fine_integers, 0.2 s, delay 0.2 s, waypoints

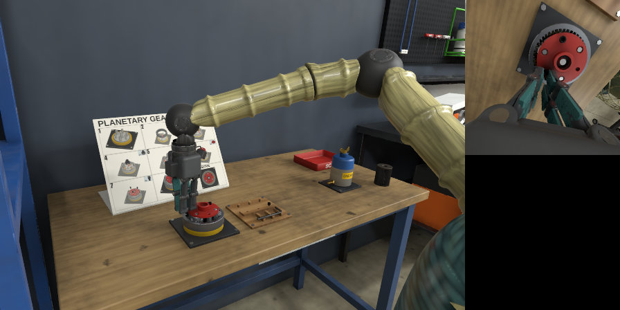R 761 21 80, 0 -1 -100, -100 -9 0, 9. Base. Camera 66 376 473, 77 -56 -31, -58 -81 3
76050,2065,8018,23103,-21166,50,888,0,0,0

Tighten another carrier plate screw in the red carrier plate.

76910,2050,8042,17513,-25982,41,0,-28,3,-10
